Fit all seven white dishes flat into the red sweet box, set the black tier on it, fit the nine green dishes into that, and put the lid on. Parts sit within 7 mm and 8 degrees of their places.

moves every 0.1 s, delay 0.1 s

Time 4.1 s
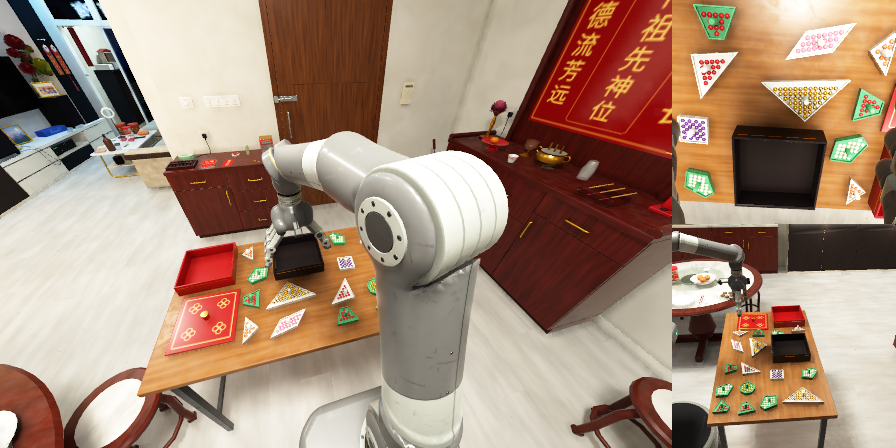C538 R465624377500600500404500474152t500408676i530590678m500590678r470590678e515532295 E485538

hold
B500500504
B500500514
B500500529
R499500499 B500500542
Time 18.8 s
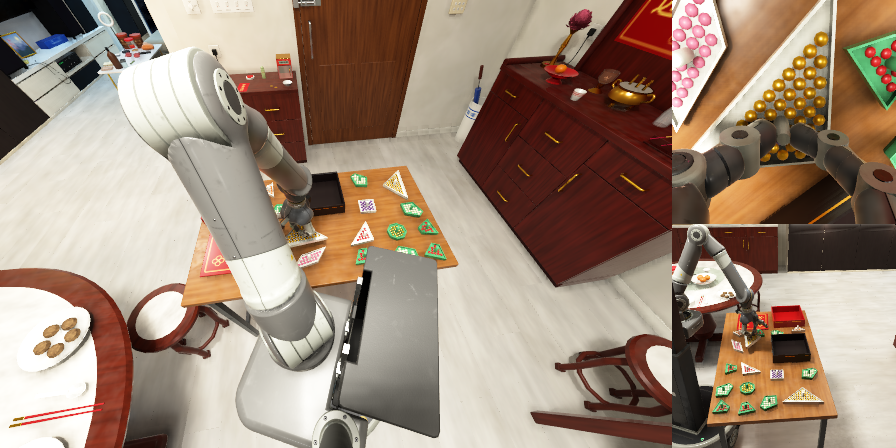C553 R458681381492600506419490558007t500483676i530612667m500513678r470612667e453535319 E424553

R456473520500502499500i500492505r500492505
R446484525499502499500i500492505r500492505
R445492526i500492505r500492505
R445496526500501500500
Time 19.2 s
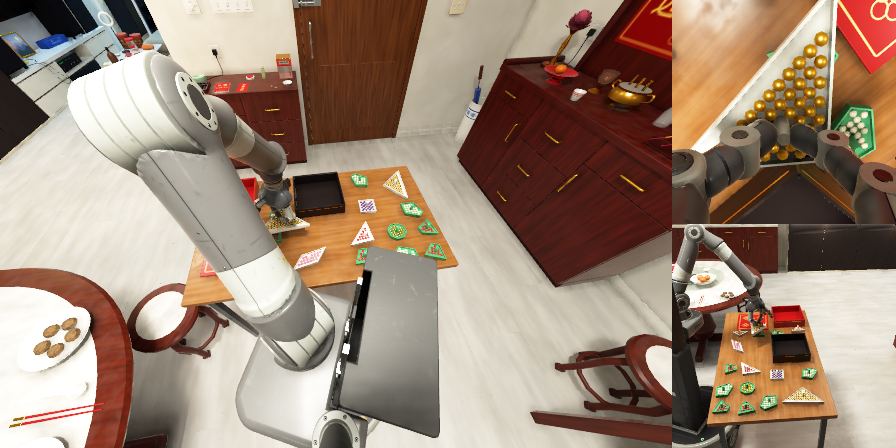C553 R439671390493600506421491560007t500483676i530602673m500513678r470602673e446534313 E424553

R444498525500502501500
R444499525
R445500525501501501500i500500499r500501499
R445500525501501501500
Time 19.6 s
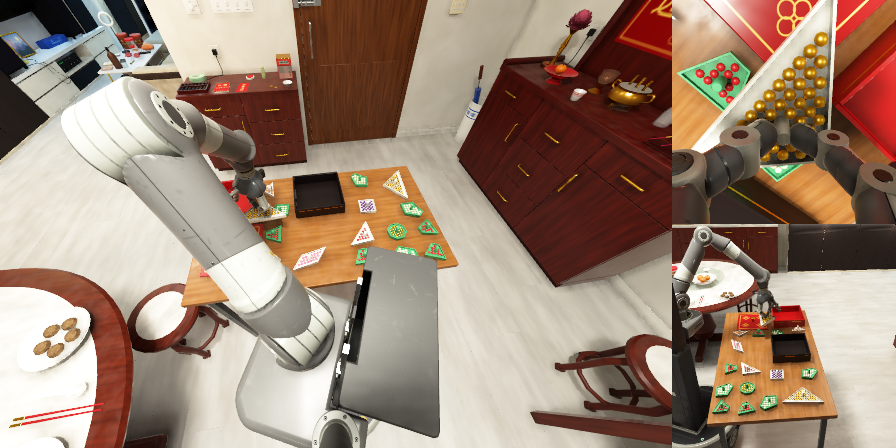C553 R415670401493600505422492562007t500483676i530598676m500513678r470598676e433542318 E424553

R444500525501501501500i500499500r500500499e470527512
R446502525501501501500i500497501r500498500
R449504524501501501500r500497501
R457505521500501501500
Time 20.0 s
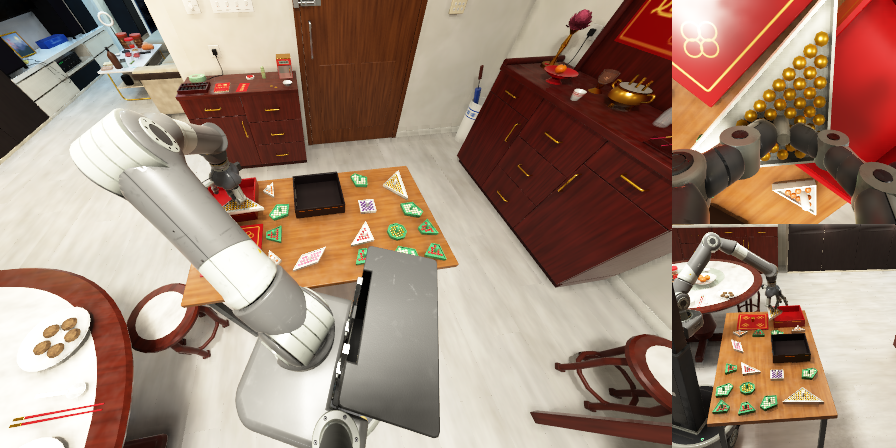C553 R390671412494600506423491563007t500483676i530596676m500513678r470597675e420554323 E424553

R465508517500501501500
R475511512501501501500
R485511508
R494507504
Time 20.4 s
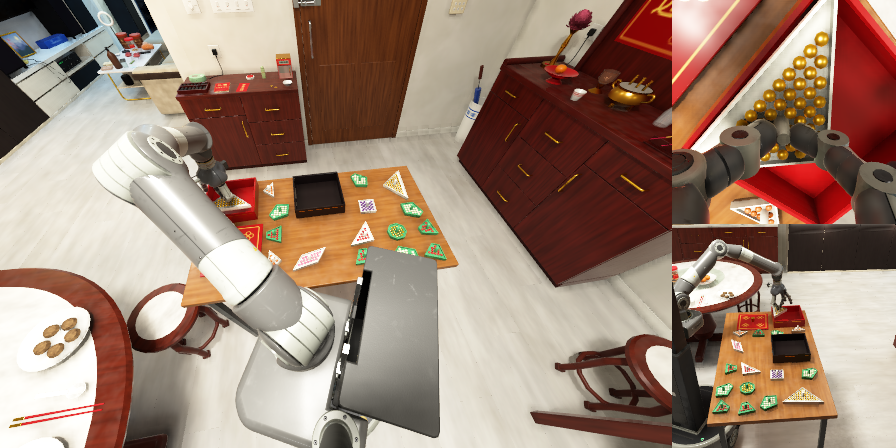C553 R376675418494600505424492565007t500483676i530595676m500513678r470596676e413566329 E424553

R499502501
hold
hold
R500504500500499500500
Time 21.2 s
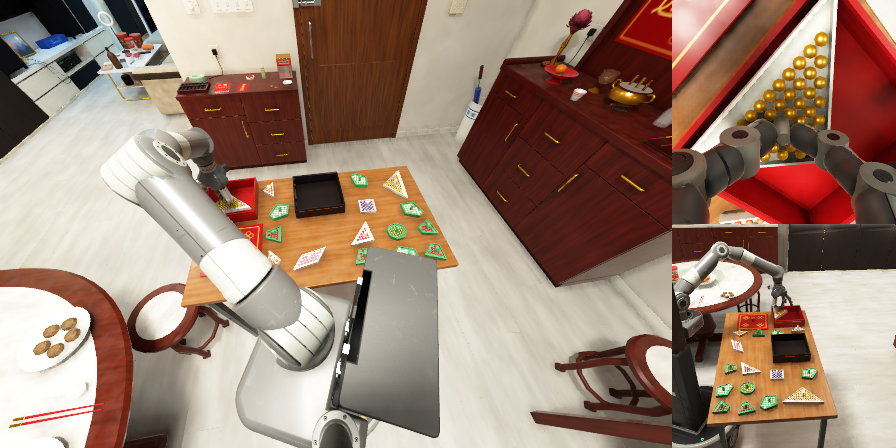C553 R375680419493600505423491563007t500483676i530595676m500513678r470596676e412569331 E424553

R501512499
R501511499
R501510499
R500510500
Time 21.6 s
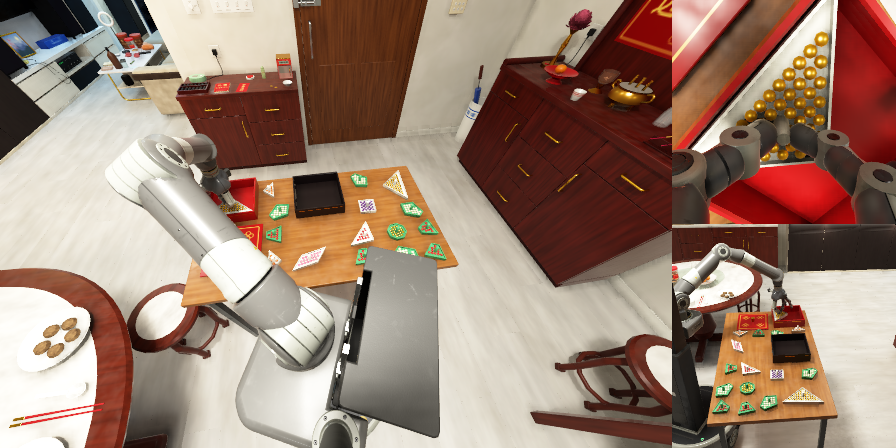C553 R375686419493600505423491563007t500483676i530595676m500513678r470596676e411572333 E424553

R500510499
R500509499
R501508499
R501506499
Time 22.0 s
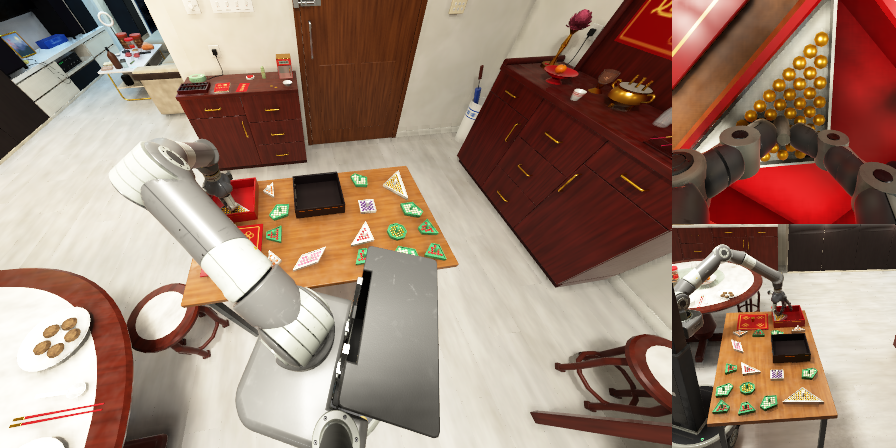C553 R375690419493600505423491563007t500483676i530595676m500513678r470596676e410574334 E424553

R501504498
R501503499
hold
R500501500
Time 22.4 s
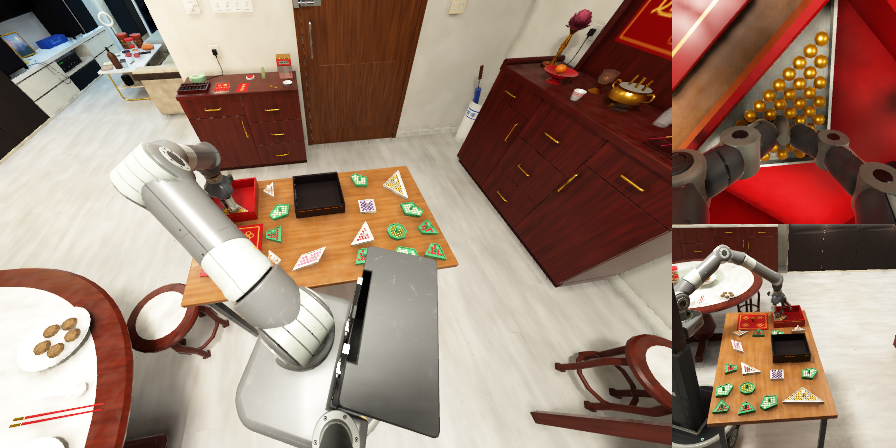C553 R376692418493600505423491563007t500483676i530595676m500513678r470596676e410574334 E424553

hold
hold
R500500500
hold
hold
hold
R500499500
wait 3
R500500500t500510496m500486494r500499500
Rt500503499m500496498r500499500
Rt500499500m500501500r500501500
Rt500498500m500502500r500501500
Rt500496500m500503500
Rt500495500i500502499m500505500r500501499
Rt500495500i500515492m500505500r500515492
Rt500498500i500517491r500517491
Ri500516490r500516490
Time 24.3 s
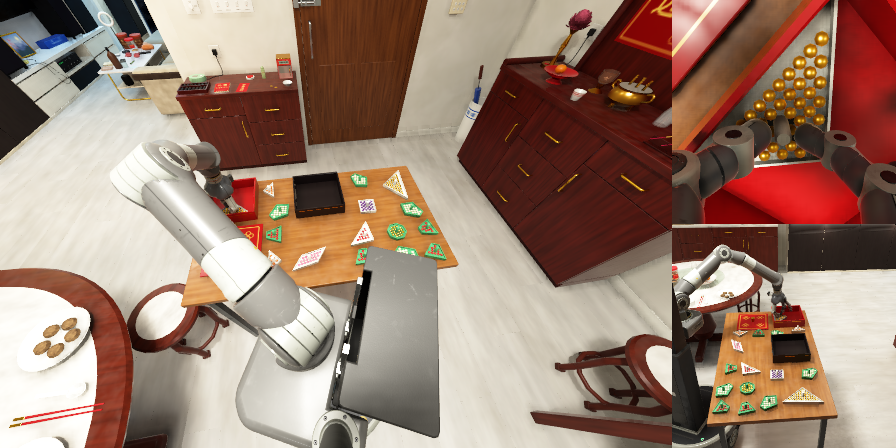C553 R376692418493600505423491563018t500478676i530598674m500519678r470599674e410574334 E424553

Ri500515489r500515489
R500497500i500513490r500512490
R501487499i500509494r500509493
R503476496500502500500i500505496
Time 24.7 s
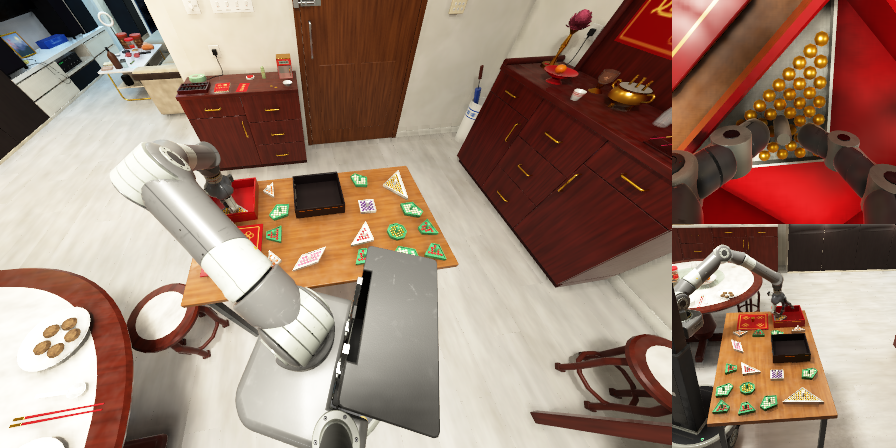C553 R376692418493600505423491563021t500477676i530617663m500521678r470618663e410574334 E424553

R511468488500505500500i500502498r500502498
R521466478500508500500
R531472467500511500500
R538481459499512499500
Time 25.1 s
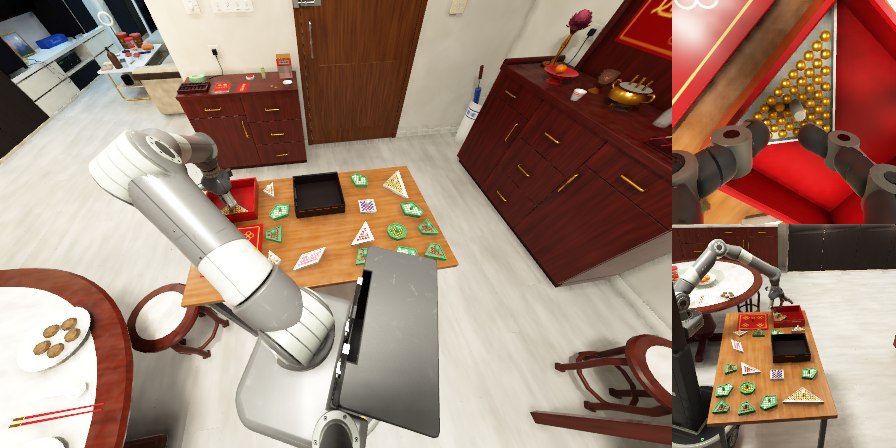C553 R380679413493600506428490568021t500477676i530624657m500521678r470624658e414563327 E424553

R541490455499512499500
R542496454499512499500
R542499454499512499500e518474468
R542500455499512499500e519476469
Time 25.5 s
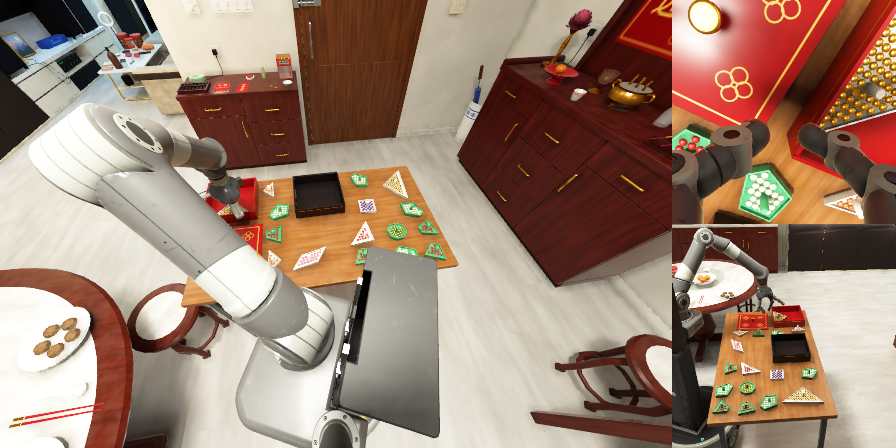C553 R398673395494599508441490580021t500477676i530624657m500521678r470624657e422546312 E424553

R542501455500512499500
R542501455500512499500
R541503456499512499500
R539505458499511499500
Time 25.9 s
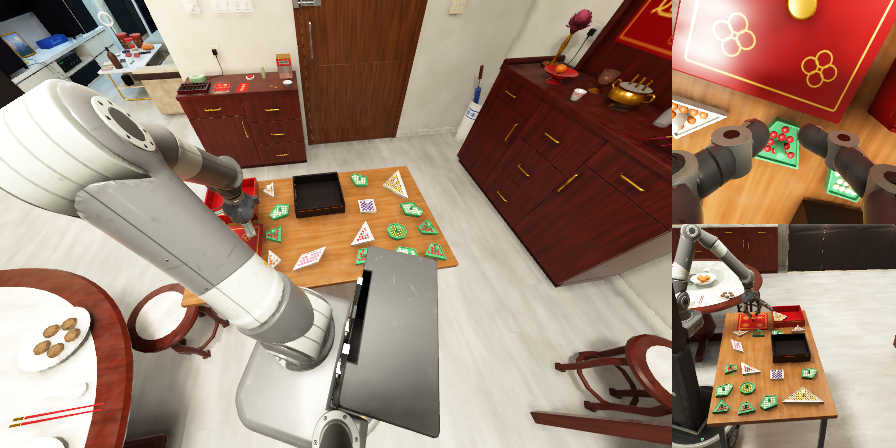C553 R416673375495599509457489590021t500477676i530624657m500521678r470624657e434535299 E424553

R534507464499509498500
R527509471499507498500
R518512480499505499500
R512513488
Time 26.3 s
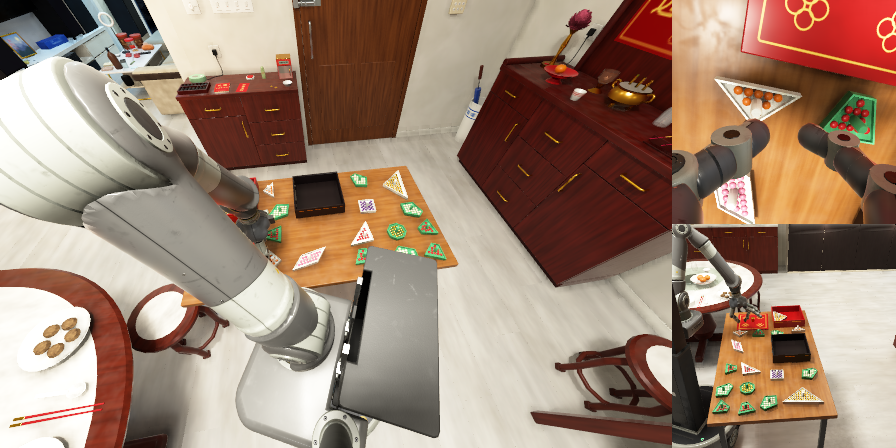C553 R431676359497599510470490595021t500477676i530624657m500521678r470624657e444530293 E424553

R506508495
hold
R500500499
hold
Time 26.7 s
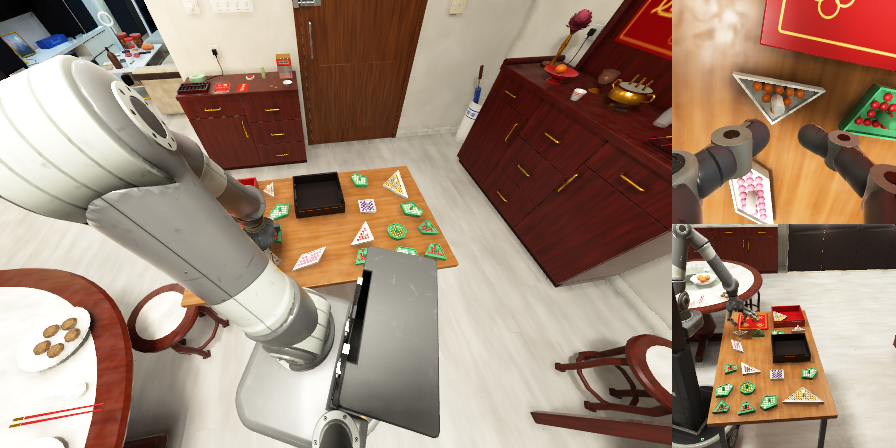C553 R434680356497600509472491596021t500477676i530624657m500521678r470624657e444530293 E424553

R500502500
R500510501
R500519501
R500524501
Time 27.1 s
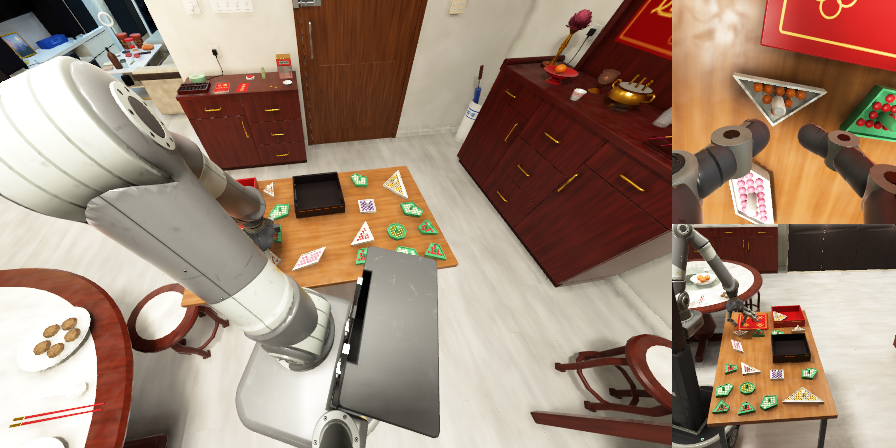C553 R434682356497600509472491596021t500477676i530624657m500521678r470624657e442531295 E424553

R500524500
R500520500
R501513500
R500506499
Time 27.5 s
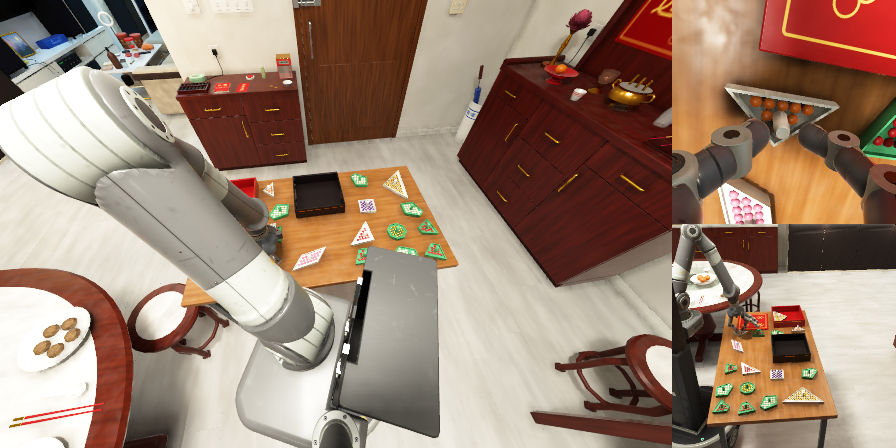C553 R434692356498600509472491596021t500477676i530624657m500521678r470624657e437535304 E424553

hold
hold
hold
Rt500505500m500495500
hold
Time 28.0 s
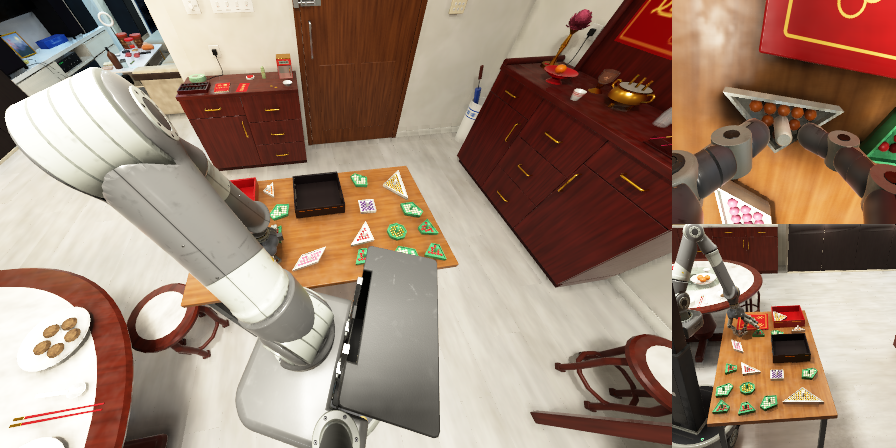C553 R434693356497600509472491596021t500477676i530624657m500521678r470624657e437536306 E424553

Rt500505500m500495500
Rt500505500m500494500
Rt500505500m500495500
Rt500501500m500498499
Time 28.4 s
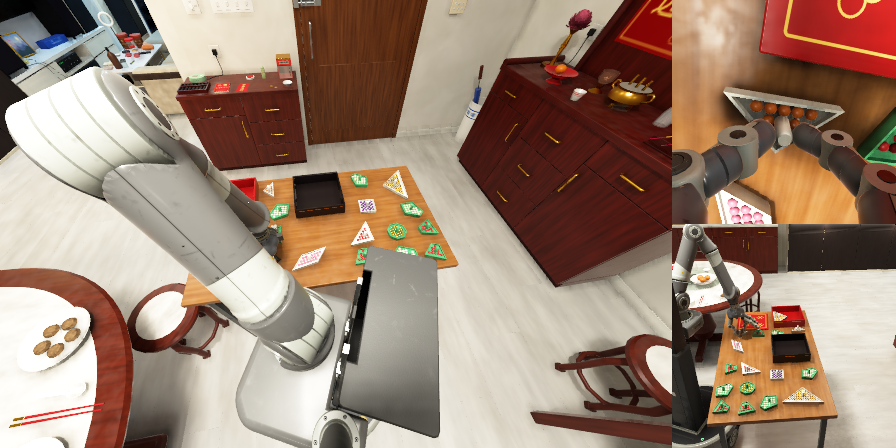C553 R434693356497600509472491596010t500482676i530624657m500515679r470624657e437536306 E424553

Rt500505498i500498503m500492496r500497503
Rt500509496i500495505m500485493r500494505
R500497501t500512495i500493506m500481492r500493506
R500486501t500511495i500492506m500482492r500492506
R498474502t500512495i500492506m500482492r500492506
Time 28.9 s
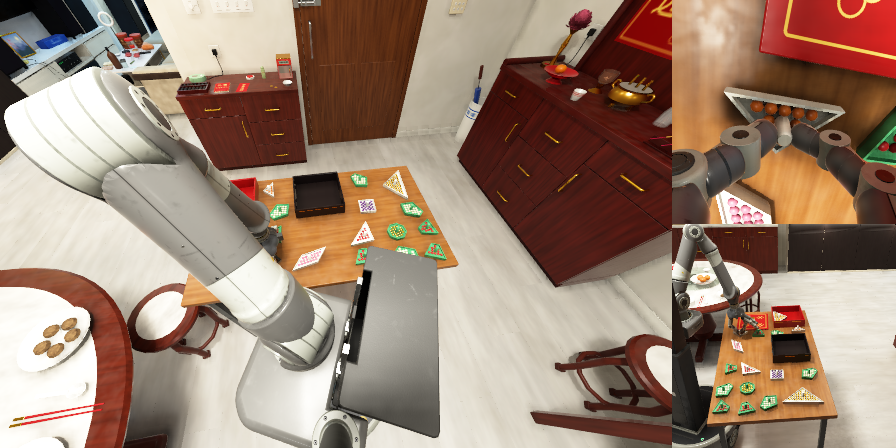C553 R434693356497600509472491596007t500483676i530620661m500514678r470619661e437536305 E424553

R491465506i500492506r500492506
R482461513i500492505r500492505e514490476
R470466523500499499500i500492505r500492505
R460473533i500492505r500492505
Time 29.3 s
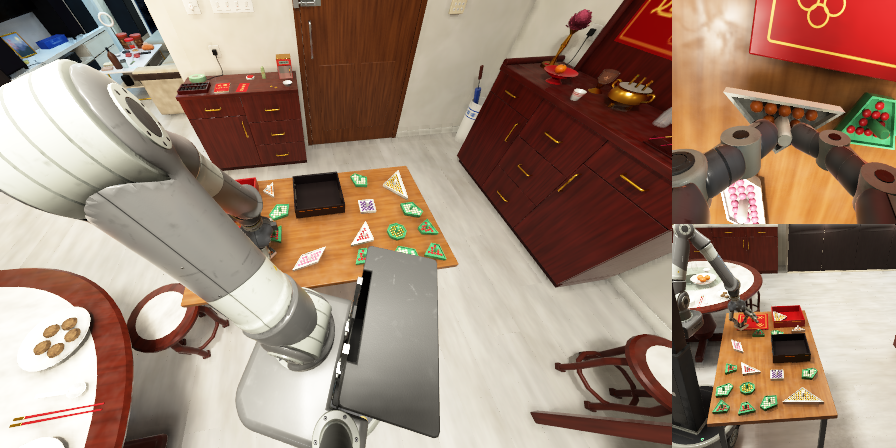C553 R430679359497600509472490596007t500484676i530610668m500514678r470610668e443531295 E424553

R453483538500499499500i500492505r500492505
R451492539500499500500i500492504r500492504
R451497539500499500500
R450499539500498501500r500495502
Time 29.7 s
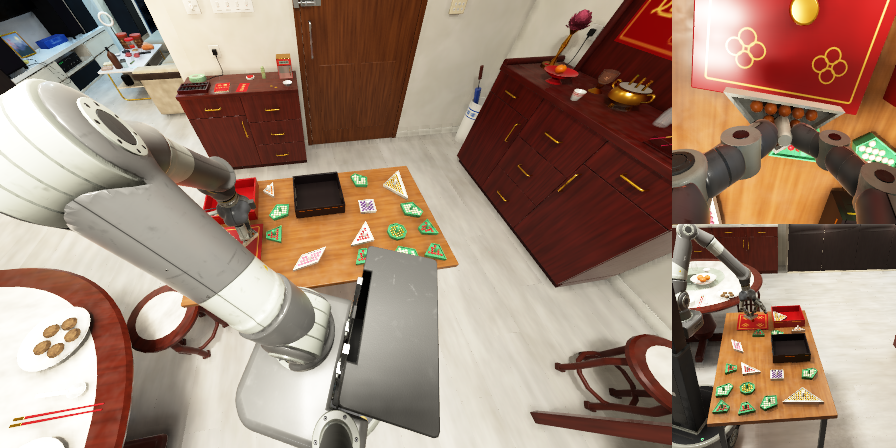C553 R411671374498600509470491595007t500484676i530601674m500514678r470600674e432536297 E424553

R450500539i500496501r500496502
R451500539501499501500
R450500539501499501500
R449500539501499501500e473535524
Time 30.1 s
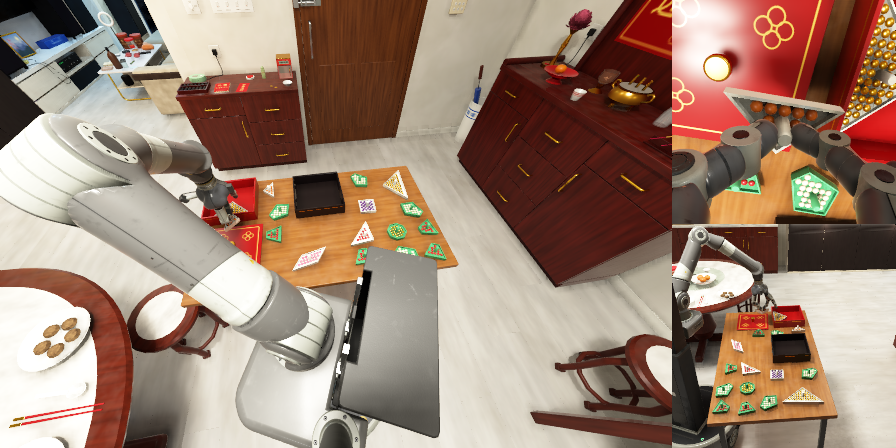C553 R389670391498600508468492595007t500484676i530595676m500514678r470595676e417549306 E424553

R451501539501498501500e476538526
R454503537e481539528
R460506533e486537527
R466508528501499502500e490534525
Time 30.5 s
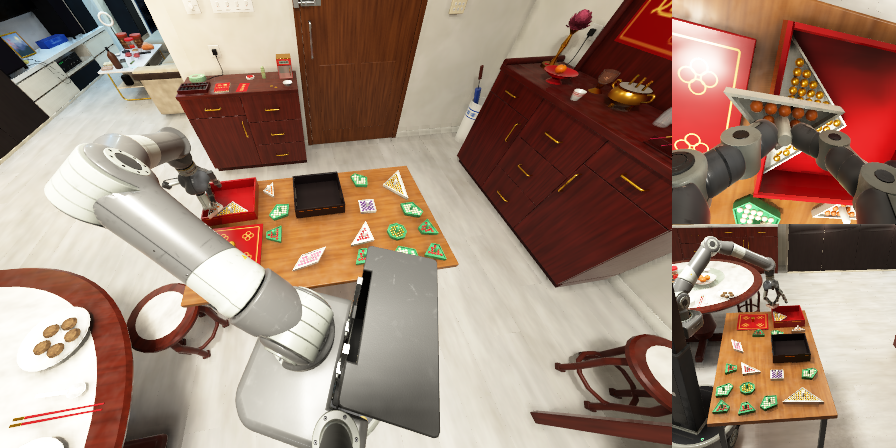C553 R367671408499600508467492594007t500484676i530594676m500514678r470594677e406566318 E424553

R476511520
R485513513
R492509507
hold
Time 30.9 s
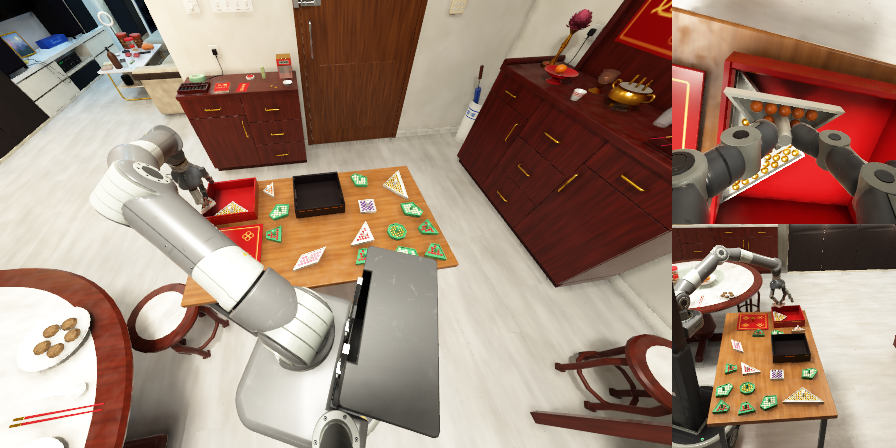C553 R356676417498600508466492594007t500484676i530594676m500514678r470594677e402579327 E424553

hold
hold
R501504499
R501508499
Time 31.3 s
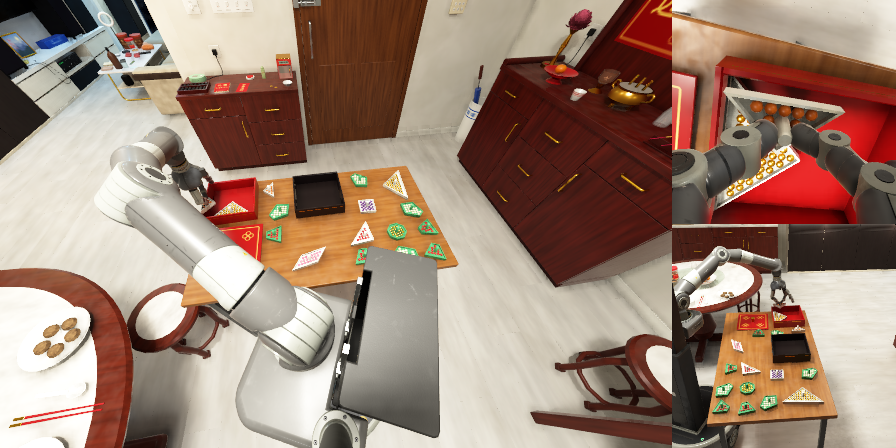C553 R355677417497600509466491594007t500484676i530594676m500514678r470594677e402580328 E424553

R500511500500500501500
R500512500
R500512500
R499511499
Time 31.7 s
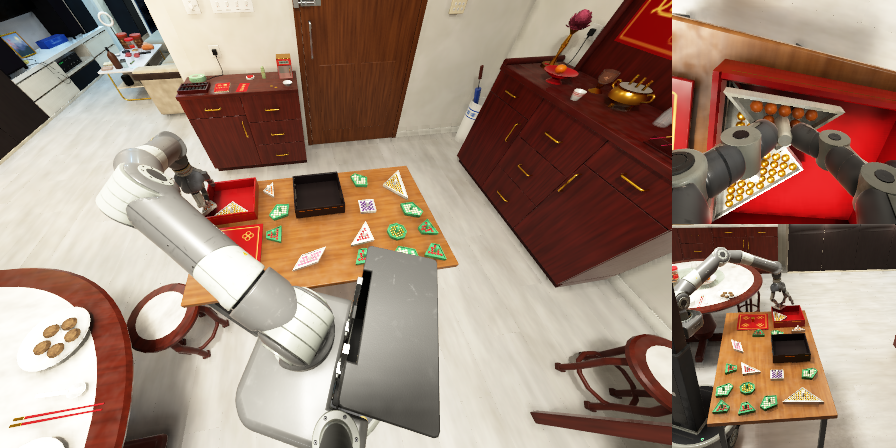C553 R355681417496600509466491594007t500484676i530594676m500514678r470594677e402581328 E424553

R499511499
R500511500
R500511500
R500510500
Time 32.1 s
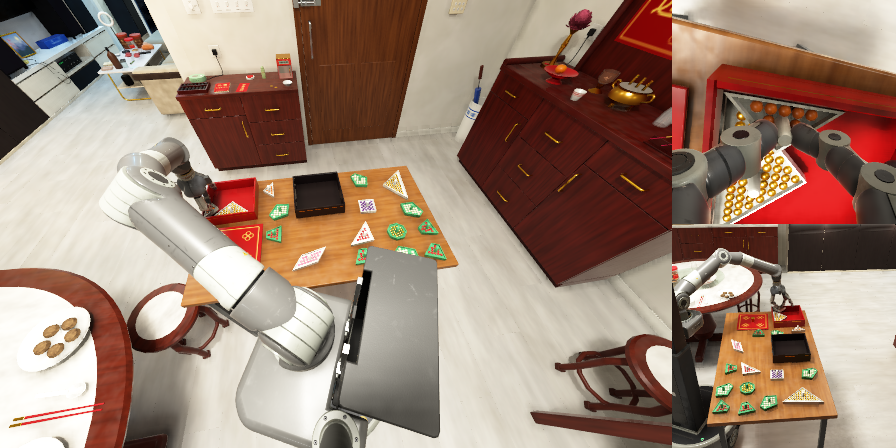C553 R355686417496600509466491594007t500484676i530594676m500514678r470594677e401583329 E424553

R500509499
R500508499
R500507499
R500505498
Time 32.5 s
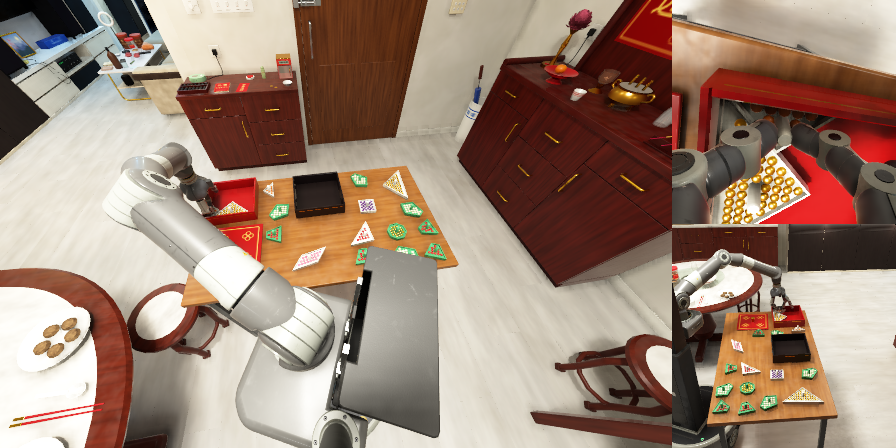C553 R355691417496600509466490594007t500484676i530594676m500514678r470594677e400585329 E424553

R500504499
hold
R500501500
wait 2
Rt500506498m500491497
Rt500499500m500499500
Rt500498500m500501500
Rt500497500m500502500
Rt500496500m500503500
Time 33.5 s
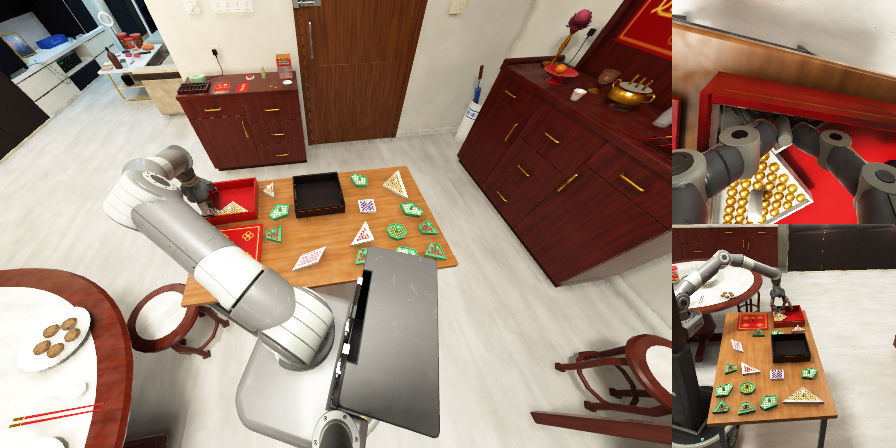C553 R355692416496600509466490594010t500482676i530594676m500515678r470594677e400586329 E424553

Rt500495500i500509496m500505500r500509496
Rt500495500i500519490r500517491
Rt500496500i500518490r500517490
Rt500496500i500516490r500516489
